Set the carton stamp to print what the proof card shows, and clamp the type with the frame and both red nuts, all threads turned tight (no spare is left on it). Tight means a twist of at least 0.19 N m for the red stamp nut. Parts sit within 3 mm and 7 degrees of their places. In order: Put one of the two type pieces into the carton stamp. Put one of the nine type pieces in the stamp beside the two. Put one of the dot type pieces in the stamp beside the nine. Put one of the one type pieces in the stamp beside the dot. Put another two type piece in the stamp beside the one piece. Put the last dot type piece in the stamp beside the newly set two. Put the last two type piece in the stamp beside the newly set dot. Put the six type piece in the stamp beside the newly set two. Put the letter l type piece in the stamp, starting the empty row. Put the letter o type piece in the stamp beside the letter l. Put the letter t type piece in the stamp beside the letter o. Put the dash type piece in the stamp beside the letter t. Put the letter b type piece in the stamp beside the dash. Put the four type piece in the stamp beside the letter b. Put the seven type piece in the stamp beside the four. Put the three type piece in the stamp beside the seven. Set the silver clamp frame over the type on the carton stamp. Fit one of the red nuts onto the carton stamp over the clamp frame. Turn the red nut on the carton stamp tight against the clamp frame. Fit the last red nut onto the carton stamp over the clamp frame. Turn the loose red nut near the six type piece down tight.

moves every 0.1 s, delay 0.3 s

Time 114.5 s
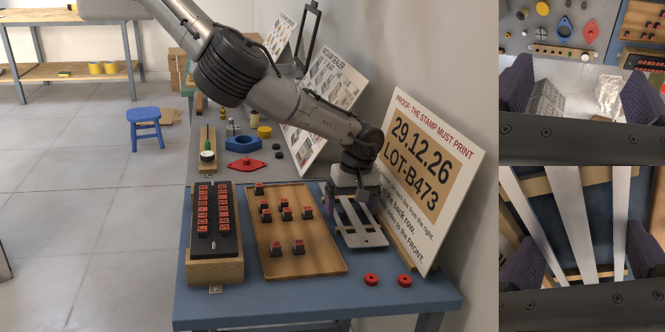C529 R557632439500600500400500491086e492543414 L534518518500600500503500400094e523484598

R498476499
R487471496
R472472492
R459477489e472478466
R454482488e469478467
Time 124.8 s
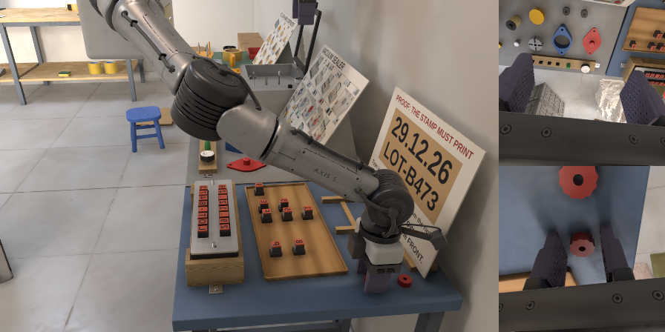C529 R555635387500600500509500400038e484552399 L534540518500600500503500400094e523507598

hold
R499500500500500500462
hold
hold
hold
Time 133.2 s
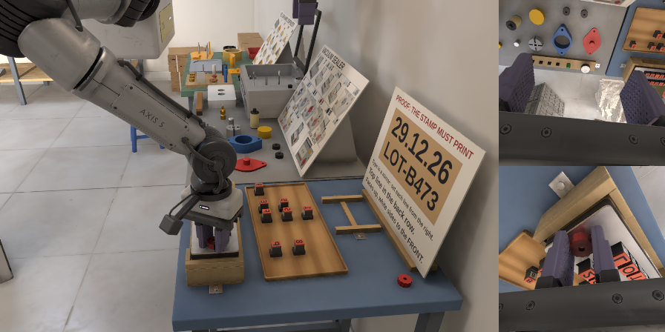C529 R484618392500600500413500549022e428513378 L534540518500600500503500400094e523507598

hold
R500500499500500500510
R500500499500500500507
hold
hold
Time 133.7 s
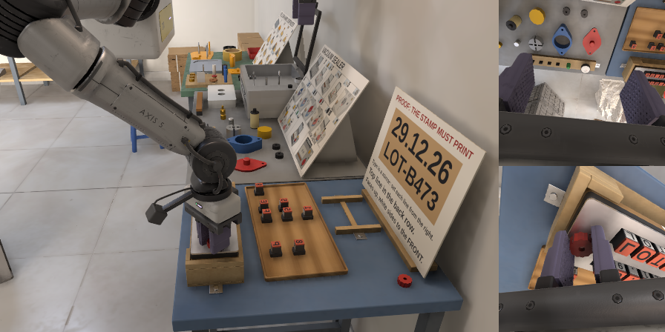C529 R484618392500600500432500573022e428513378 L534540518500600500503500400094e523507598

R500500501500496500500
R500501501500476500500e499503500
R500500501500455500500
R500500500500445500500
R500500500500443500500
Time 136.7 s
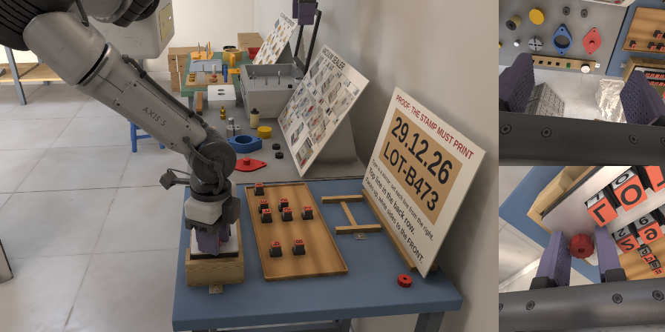C529 R484618392500600500530500595029e430511378 L534540518500600500503500400094e523507598

hold
R500500500500500500471
hold
hold
hold
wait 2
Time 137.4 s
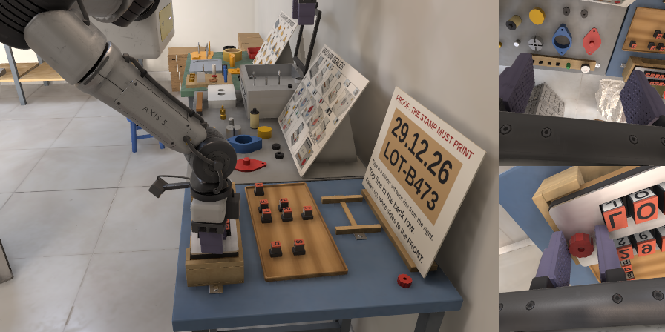C529 R484618392500600500510500600029e430511378 L534540518500600500503500400094e523507598

R500500500500504500500
R500500500500523500500
R500500500500544500500
R500500500500555500500
R500500500500558500500
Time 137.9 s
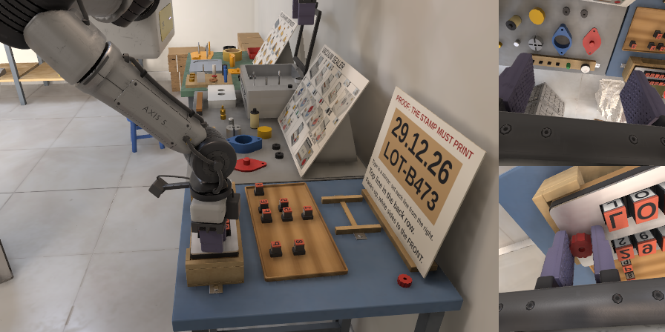C529 R483618392500600500512500599022e430511378 L534540518500600500503500400094e523507598

R500500500500558500500
R500500500500558500500e497504500
R500500500500557500500
R500500500500557500500
R500500500500557500500
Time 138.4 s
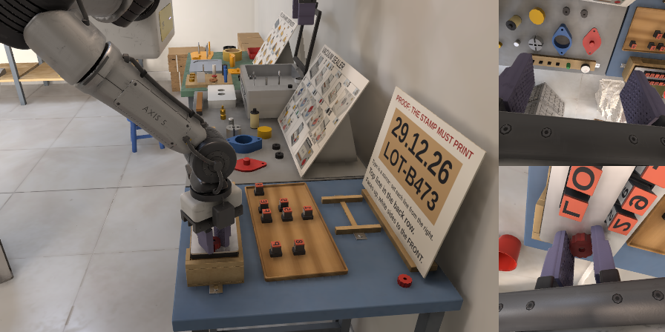C529 R483618392500600500587500550022e430511378 L534540518500600500503500400094e523507598

R500500500500558500500
R500500500500558500500
R500500500500558500500
R500500500500558500500e498504500
R500500500500558500500
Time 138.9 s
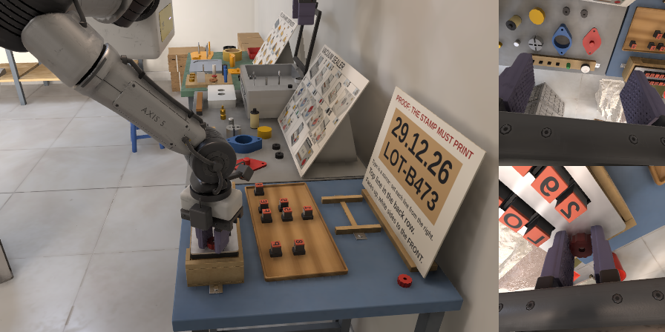C529 R483618392500600500587500451022e429512378 L534540518500600500503500400094e523507598

R500500500500557500500
R500500500500557500500
R500500500500557500500
R500500500500558500500
R500500500500558500500
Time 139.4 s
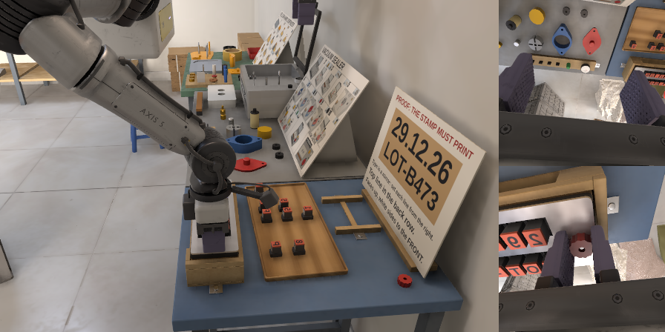C529 R483618392500600500501500400022e429512378 L534540518500600500503500400094e523507598

R500500500500558500500e497504500
R500500500500557500500
R500500500500557500500
R500500500500557500500
R500500500500558500500
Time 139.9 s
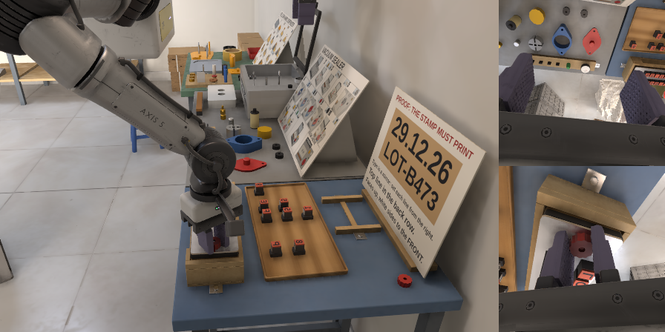C529 R484618392500600500414500450022e428513378 L534540518500600500503500400094e523507598

R500500500500558500500
R500500500500554500500
R500500500500535500500
hold
hold
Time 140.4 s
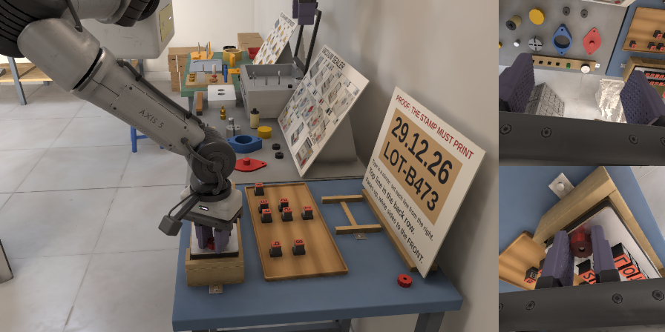C529 R484618392500600500413500549022e428513378 L534540518500600500503500400094e523507598

hold
R500500500500500500510
R500500500500500500507
hold
hold
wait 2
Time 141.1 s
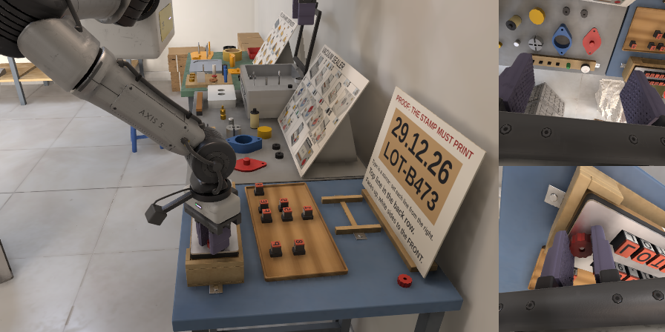C529 R484618392500600500432500573022e428513378 L534540518500600500503500400094e523507598

R500500500500488500500
R500500500500466500500e499502500
R500500500500449500500
R500500500500443500500
R500500500500442501500
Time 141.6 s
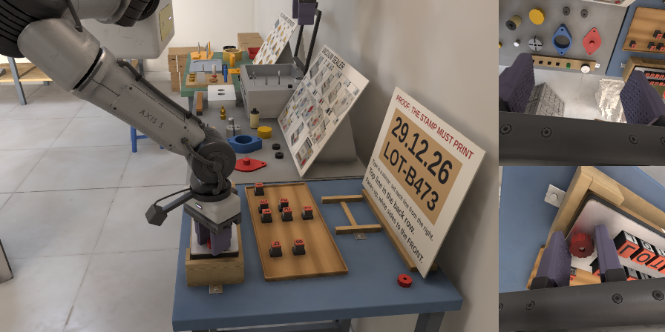C529 R484618392500600500427500569029e428513378 L534540518500600500503500400094e523507598

R501500500500442500500
R501500500500443500500
R500500500500442500500e499502500
R500500500500442500500
R500500500500443500500
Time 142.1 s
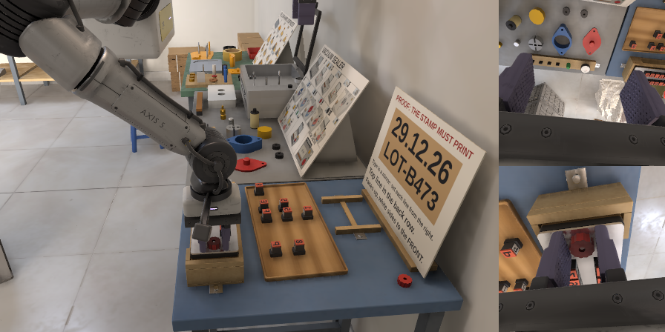C529 R484618392500600500403500477029e428513378 L534540518500600500503500400094e523507598

R500500500500443500500
R500500500500442500500
R500500500500442500500
R499500500500442501500
R500500500500443501500
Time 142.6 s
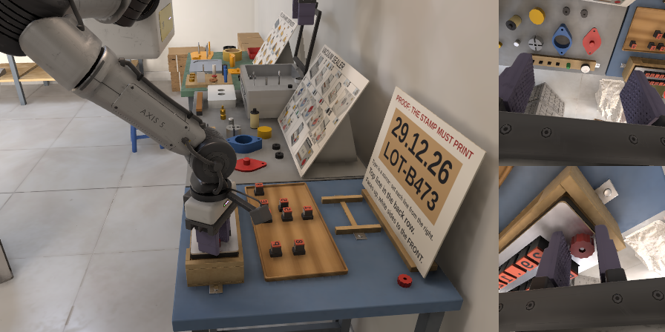C529 R484618392500600500471500404029e428513378 L534540518500600500503500400094e523507598

R500500500500443500500
R500500500500443500500e499501500
R500500500500443500500
R500500500500442500500
R500500500500442500500
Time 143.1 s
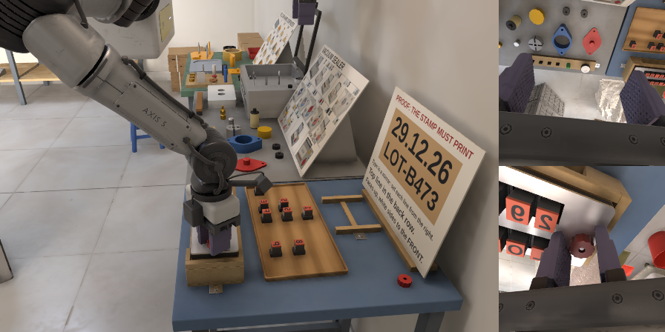C529 R484618392500600500568500427029e430512378 L534540518500600500503500400094e523507598

R500500500500443500500
R500500500500442500500
R500500500500442500500e499501500
R500500500500442500500
R500500500500443500500
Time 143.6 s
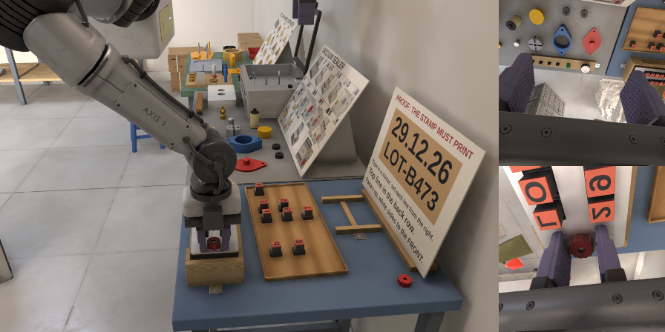C529 R484618392500600500598500522029e430511378 L534540518500600500503500400094e523507598

R500500500500443500500
R500500500500455500500
R500500500500477500500
R500500499
hold
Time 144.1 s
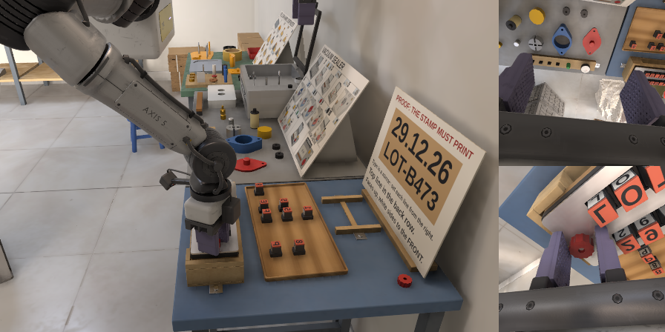C529 R483618392500600500530500595029e430511378 L534540518500600500503500400094e523507598

hold
R500500500500500500471
hold
hold
hold
hold
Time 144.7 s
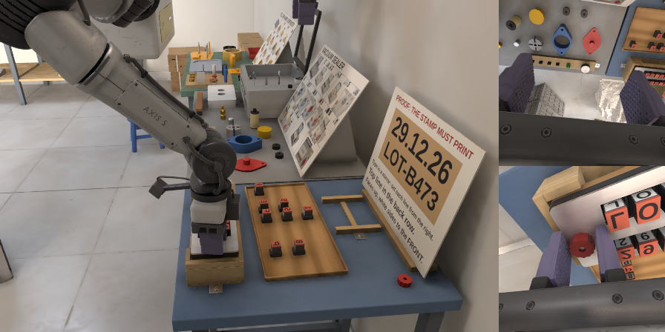C529 R484618392500600500510500600029e431511378 L534540518500600500503500400094e523507598

hold
R500500500500513500500
R500500500500535500500
R500500500500551500500
R500500500500556500500
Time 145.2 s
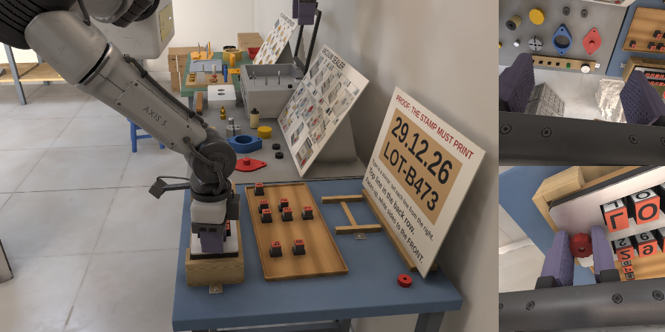C529 R484618392500600500510500600022e431511378 L534540518500600500503500400094e523507598

R500500500500558500500e498504500
R500500501500558500500
R500500501500558500500
R500500501500558500500
R500500501500557500500
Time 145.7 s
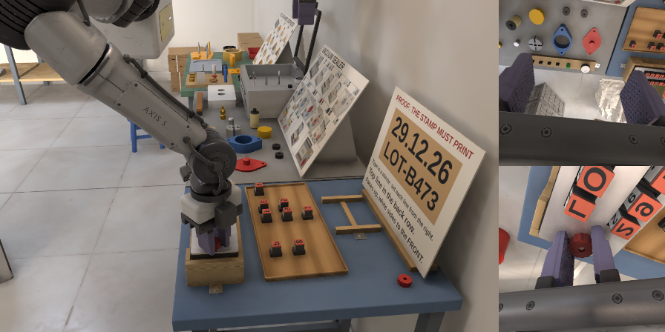C529 R484618392500600500581500559022e430511378 L534540518500600500503500400094e523507598

R500500501500557500500
R501500501500558500500e498504500
R501500501500558500500
R500500500500558500500
R500500500500557500500
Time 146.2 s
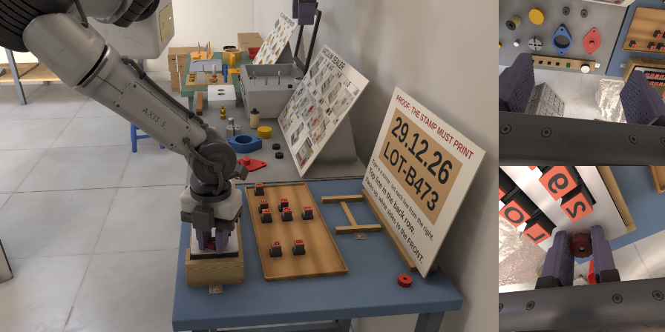C529 R483618392500600500592500460022e430512378 L534540518500600500503500400094e523507598

R500500500500557500500
R500500500500558500500
R500500500500558500500
R500500500500558500500e498504500
R500500500500558500500
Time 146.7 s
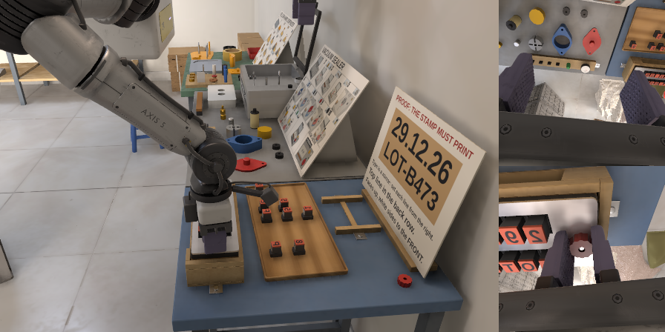C529 R484618392500600500512500401022e429512378 L534540518500600500503500400094e523507598

R500500500500558500500
R500500499500557500500
R500500499500558500500
R500500499500557501500
R500500499500557501500
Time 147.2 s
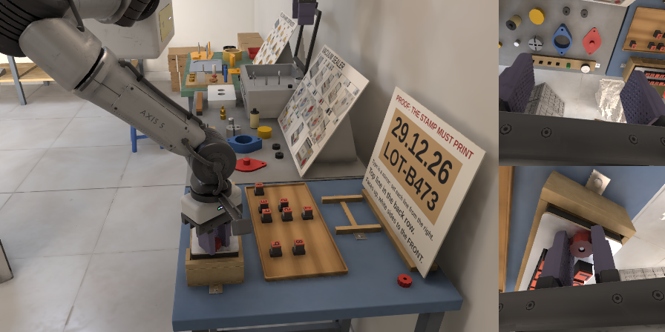C529 R484618392500600500420500441022e428513378 L534540518500600500503500400094e523507598

R499500499500557500500e497503500
R499500499500558500500
R500500499500546501500
R500500500500523501500
hold
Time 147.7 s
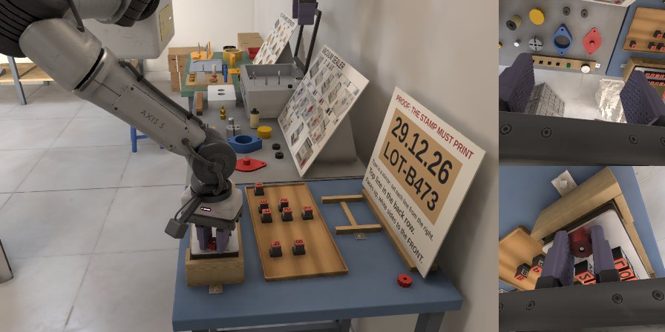C529 R484618392500600500408500539022e428513378 L534540518500600500503500400094e523507598

R500500500500501500500
hold
hold
hold
R500500500500500500510
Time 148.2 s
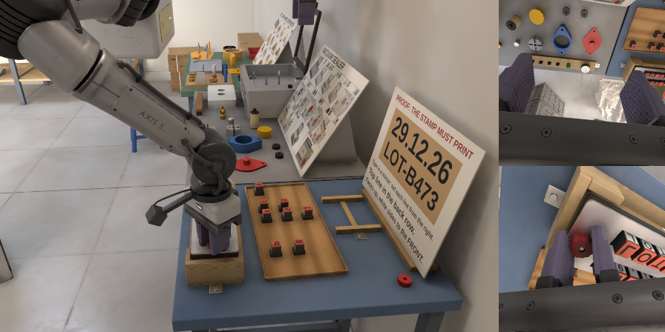C529 R484618392500600500432500573022e428514378 L534540518500600500503500400094e523507598

R500500500500500500507
hold
hold
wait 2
R500500500500487500500
R500500500500465500500
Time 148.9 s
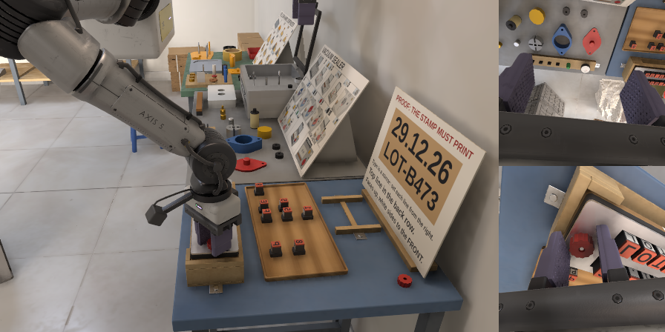C529 R484618392500600500432500573029e428514378 L534540518500600500503500400094e523507598

R500500500500449500500
R500500500500443500500
R500500500500442500500e500501500
R500500500500442500500
R500500500500443500500
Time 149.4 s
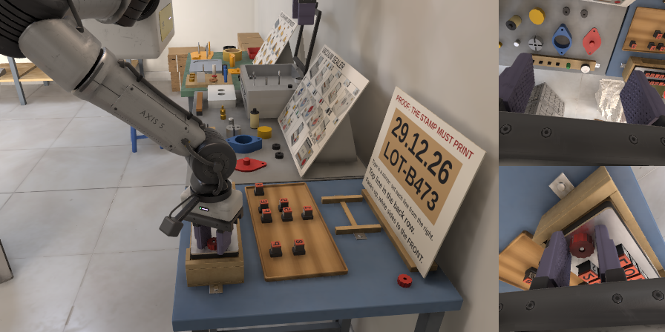C529 R484618392500600500404500529029e428513378 L534540518500600500503500400094e523507598

R500500500500443500500
R501500500500442500500
R500500500500442501500
R500500500500443500500e499502500
R500500500500443500500
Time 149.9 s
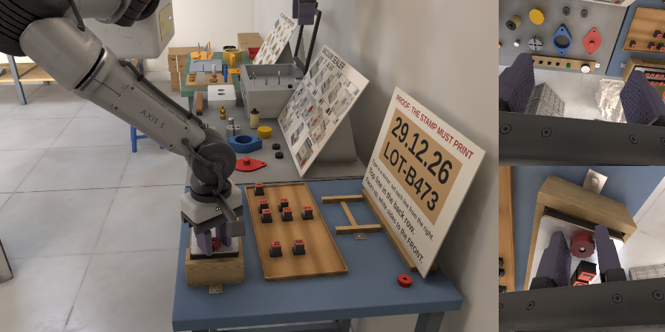C529 R484618392500600500427500432029e428513378 L534540518500600500503500400094e523507598

R500500500500443500500
R500500500500442500500
R500500500500442500500
R500500500500442500500
R500500500500443500500
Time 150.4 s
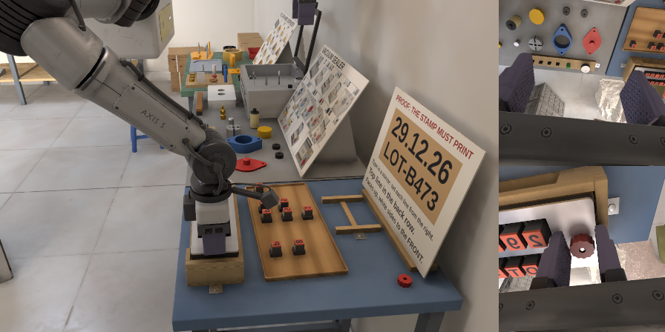C529 R484618392500600500522500403029e429513378 L534540518500600500503500400094e523507598

R500500500500443500500
R500500500500442500500e499502500
R500500500500442500500
R500500500500443500500
R499500500500443500500
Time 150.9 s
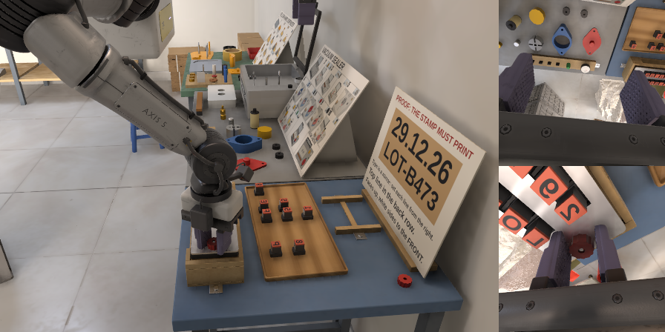C529 R484618392500600500596500471029e430512378 L534540518500600500503500400094e523507598

R500499500500442500500
R500500500500442500500
R500500500500442500500
R500500500500443500500
R500500499500455500500
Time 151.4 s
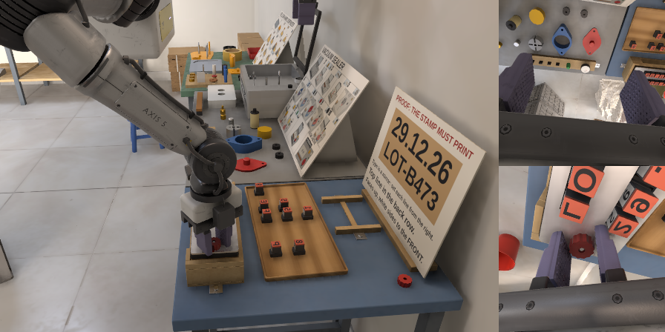C529 R484618392500600500573500568029e430511378 L534540518500600500503500400094e523507598

R500500499500477500500
hold
hold
hold
R500500500500500500471
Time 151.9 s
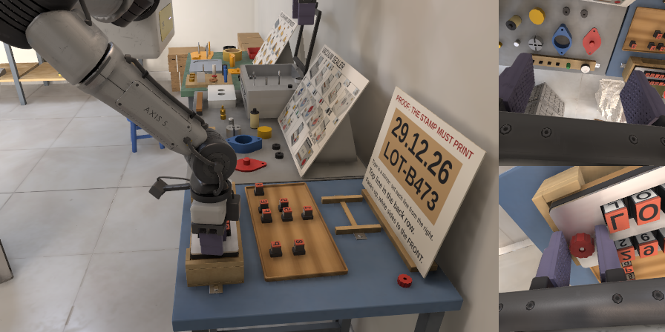C529 R484618392500600500509500600029e431511378 L534540518500600500503500400094e523507598

hold
hold
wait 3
R500500500500513500500e498503500
R500500500500535500500
R500500500500551500500
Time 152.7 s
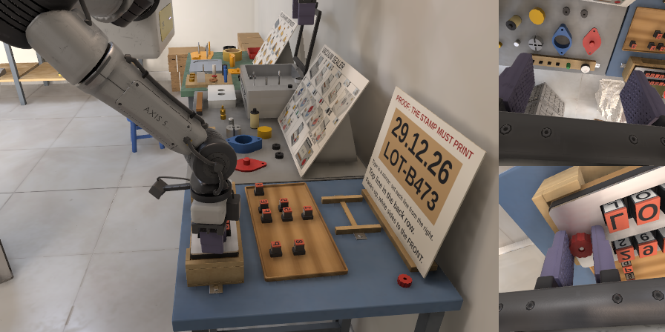C529 R484618392500600500510500600022e431511378 L534540518500600500503500400094e523507598

R500500500500556500500
R500500501500557500500
R500500501500558500500
R500500501500558500500e498504500
R500500501500558500500
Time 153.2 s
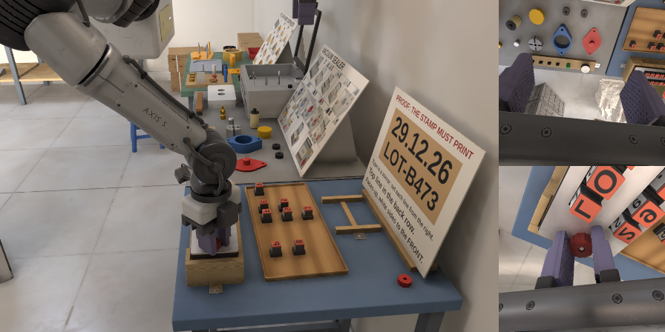C529 R484618392500600500574500567022e430511378 L534540518500600500503500400094e523507598

R500500501500557500500
R500500501500557500500
R500500501500558500500
R500500501500558500500
R500500501500557500500
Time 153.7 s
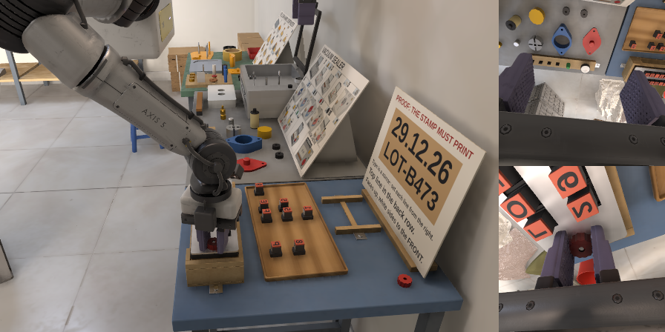C529 R483618392500600500595500470022e430512378 L534540518500600500503500400094e523507598

R501500500500557500500e498504500
R501500500500558500500
R500500500500558500500
R500500500500557500500
R500500500500557500500
